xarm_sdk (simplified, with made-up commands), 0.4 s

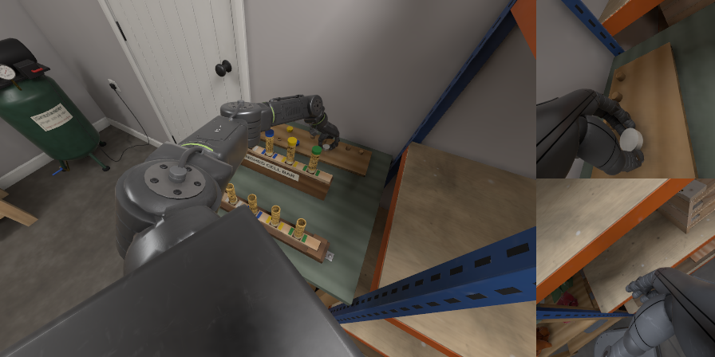R 264 -330 105, -14 87 -48, 76 -21 -62, 81, tips 13 -10 103, 18 89 104, 3 90 105, -11 90 102, -24 88 86. L 632 394 30, -1 0 -100, -84 53 1, 25, tips 12 -20 104, 20 -57 106, 5 -58 105, -9 -34 55, -18 -33 50. Base. Head 53 53. Camera 97 60 594, 36 49 -80, 80 -60 0
right.set_servo_cartesian([263.6, -329.5, 104.7, -127.8, -38.8, 35.3])
right.set_gripper_position(850)
right.move_thumb(12.5, -10.4, 103.3)
right.move_index(17.7, 89.0, 104.3)
right.move_middle(3.3, 89.6, 105.3)
right.move_ring(-10.5, 89.9, 102.2)
right.move_little(-23.7, 87.9, 85.8)
left.set_servo_cartesian([631.5, 394.3, 29.7, 179.7, -0.1, -122.3])
left.set_gripper_position(265)
left.move_thumb(12.4, -19.9, 104.2)
left.move_index(20.3, -57.1, 105.6)
left.move_middle(5.2, -58.2, 105.0)
left.move_ring(-8.7, -33.9, 55.3)
left.move_little(-18.1, -32.6, 50.3)
base.move(0.0, 0.0, 0.0)
head.move(53.4, 52.7)

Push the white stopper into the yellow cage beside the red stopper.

right.set_servo_cartesian([263.4, -329.5, 104.8, -127.9, -38.9, 35.4])
left.set_servo_cartesian([631.5, 394.3, 29.8, 179.7, -0.1, -122.3])
left.set_gripper_position(80)
left.move_thumb(13.2, -22.3, 104.0)
left.move_index(20.2, -52.5, 105.5)
left.move_middle(5.2, -54.7, 104.8)
left.move_ring(-8.7, -33.8, 55.3)
left.move_little(-17.5, -32.6, 49.7)
base.move(0.0, 0.1, 0.0)
